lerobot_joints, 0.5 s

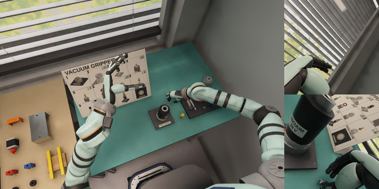R joints 40 52 -58 87 80 -43 3, 493 -212 43, 0 0 -100, 71 70 0, 18, tips 13 24 105, 18 54 105, 4 55 105. L joints 38 25 -11 129 49 -49 107, 447 44 540, 15 -98 12, -93 -18 -31, 81, tips 13 10 103, 18 -89 104, 3 -89 105. Torso joints 377. Base. Camera 182 134 953, 40 -19 -90, -35 -93 4
{"right_j1.pos": 39.6, "right_j2.pos": 52.1, "right_j3.pos": -57.7, "right_j4.pos": 86.7, "right_j5.pos": 79.9, "right_j6.pos": -43.0, "right_j7.pos": 2.6, "right_grip.pos": 22, "right_thumb_x.pos": 12.5, "right_thumb_y.pos": 24.0, "right_thumb_z.pos": 104.5, "right_index_x.pos": 17.8, "right_index_y.pos": 54.3, "right_index_z.pos": 105.5, "right_middle_x.pos": 3.6, "right_middle_y.pos": 55.0, "right_middle_z.pos": 105.3, "left_j1.pos": 37.7, "left_j2.pos": 24.8, "left_j3.pos": -10.5, "left_j4.pos": 128.7, "left_j5.pos": 48.7, "left_j6.pos": -48.8, "left_j7.pos": 106.8, "left_grip.pos": 100, "left_thumb_x.pos": 12.7, "left_thumb_y.pos": 10.3, "left_thumb_z.pos": 103.3, "left_index_x.pos": 17.8, "left_index_y.pos": -89.0, "left_index_z.pos": 104.3, "left_middle_x.pos": 3.4, "left_middle_y.pos": -89.5, "left_middle_z.pos": 105.3, "t1.pos": 376.7, "forward.pos": 0.0, "left.pos": 0.0, "turn_left.pos": 0.0}

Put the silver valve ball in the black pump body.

{"right_j1.pos": 38.9, "right_j2.pos": 48.6, "right_j3.pos": -58.5, "right_j4.pos": 80.9, "right_j5.pos": 80.7, "right_j6.pos": -40.7, "right_j7.pos": -2.9, "right_grip.pos": 22, "right_thumb_x.pos": 12.5, "right_thumb_y.pos": 23.8, "right_thumb_z.pos": 104.5, "right_index_x.pos": 17.8, "right_index_y.pos": 54.5, "right_index_z.pos": 105.5, "right_middle_x.pos": 3.7, "right_middle_y.pos": 55.0, "right_middle_z.pos": 105.3, "left_j1.pos": 37.7, "left_j2.pos": 24.8, "left_j3.pos": -10.5, "left_j4.pos": 128.7, "left_j5.pos": 48.7, "left_j6.pos": -48.8, "left_j7.pos": 106.8, "left_grip.pos": 100, "left_thumb_x.pos": 12.7, "left_thumb_y.pos": 10.2, "left_thumb_z.pos": 103.3, "left_index_x.pos": 17.8, "left_index_y.pos": -89.0, "left_index_z.pos": 104.3, "left_middle_x.pos": 3.4, "left_middle_y.pos": -89.4, "left_middle_z.pos": 105.3, "t1.pos": 376.7, "forward.pos": 0.0, "left.pos": 0.0, "turn_left.pos": 0.0}
